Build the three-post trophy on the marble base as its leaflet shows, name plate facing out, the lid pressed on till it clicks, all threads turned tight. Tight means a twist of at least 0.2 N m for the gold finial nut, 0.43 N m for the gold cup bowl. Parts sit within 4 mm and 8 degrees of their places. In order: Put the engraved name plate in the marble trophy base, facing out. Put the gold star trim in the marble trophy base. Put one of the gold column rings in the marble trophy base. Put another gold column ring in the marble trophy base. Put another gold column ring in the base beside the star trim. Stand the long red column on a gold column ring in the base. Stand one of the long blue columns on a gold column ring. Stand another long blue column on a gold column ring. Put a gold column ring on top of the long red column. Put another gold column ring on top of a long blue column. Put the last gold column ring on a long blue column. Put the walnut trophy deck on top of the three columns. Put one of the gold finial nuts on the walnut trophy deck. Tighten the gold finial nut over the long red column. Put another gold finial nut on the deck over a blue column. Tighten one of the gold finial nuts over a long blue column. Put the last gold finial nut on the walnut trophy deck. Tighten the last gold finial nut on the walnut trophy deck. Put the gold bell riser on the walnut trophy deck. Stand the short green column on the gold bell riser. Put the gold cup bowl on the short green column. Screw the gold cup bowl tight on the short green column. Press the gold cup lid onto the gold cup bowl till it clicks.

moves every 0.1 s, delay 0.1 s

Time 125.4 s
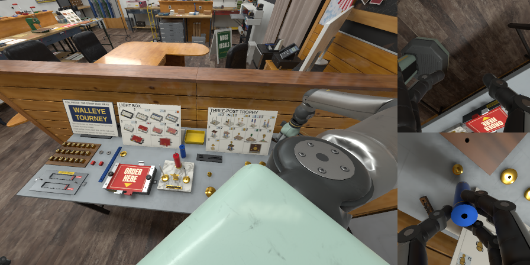C549 R622658370501600501419501442030t500476644i523505646m500524647r477501645e623551305 L360639236500600500434500575055t500537645i523405636m500464647r477405636e369544168

R438491481499502501500e502502496
R438493485499503501500e498503506
R437493488500504501500e495503514
R437493488500504500500e491498523 Le500497502
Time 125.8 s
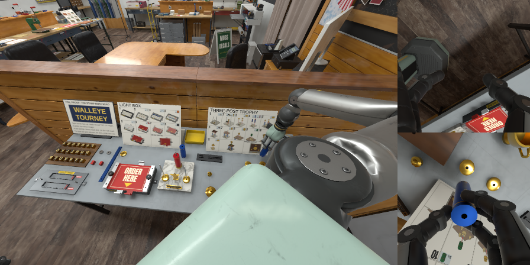C549 R592653361500600500417500445030t500476644i523505646m500524646r477500646e624552304 L360639237500600500434500575055t500537645i523405636m500464647r477405636e369544168

R437494487499505500500e486497530
R437494486499505501500e484504532
R436492488500506501500
R437491488500506501500
